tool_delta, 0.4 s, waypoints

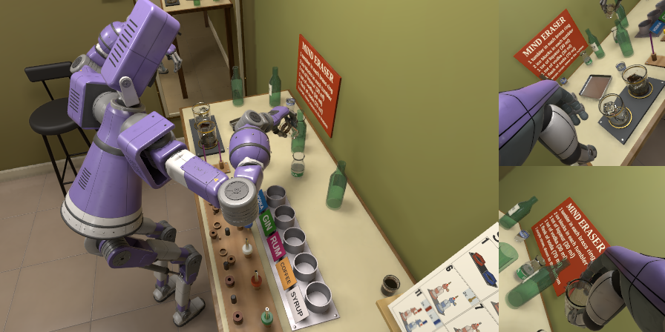R 103 727 955, 50 84 22, 41 -46 79, 33, tips 15 21 124, 21 71 126, 4 69 126, -13 61 122. L -379 685 1357, 0 100 0, -99 0 13, 40, tips 15 -19 125, 24 -74 125, 6 -75 125, -10 -40 66. Base. Camera 956, -3 69 73, 100 4 0

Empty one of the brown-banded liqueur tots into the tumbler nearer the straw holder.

R414443516506504534486t503533489i499478494m501488496r500500500 L501500500499500500501t499500500i500500500m500500500r500500500 B500500500
